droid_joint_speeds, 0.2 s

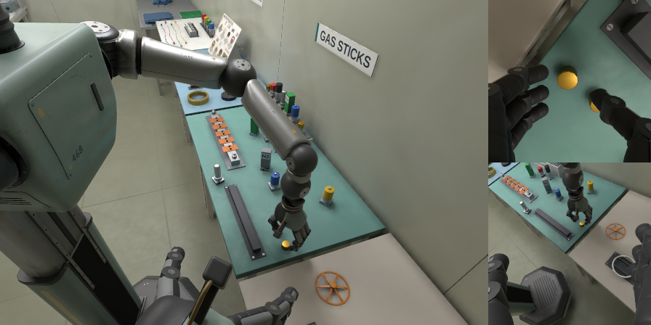R joints -15 79 43 126 -69 39 166, 422 -274 462, 25 78 -58, 91 -39 -13, 126, tips 0 -75 145, 23 74 147, 0 74 147, -23 74 147. L joints 77 12 -106 69 -68 -5 113, 563 64 56, 0 -1 -100, -83 55 -1, 44, tips 0 32 144, 23 -30 146, 0 -29 147, -23 -30 146. Torso joints 895. Base. Camera 450 -425 798, -3 75 -67, 100 4 0

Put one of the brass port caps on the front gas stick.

[0.00, 0.00, 0.00, 0.00, 0.00, 0.00, 0.00, 0.00, 0.000, 0.000, 0.000, 0.000, 0.000, 0.000, 0.000, 0.000, 0.000, 0.000, 0.000, 0.000, -0.17, 0.03, -0.04, -0.05, 0.29, -0.16, -0.11, 0.65, 0.000, 0.000, 0.000, 0.000, 0.000, 0.000, 0.000, 0.000, 0.000, 0.000, 0.000, 0.000, 0.001, 0.000, 0.000, 0.00]
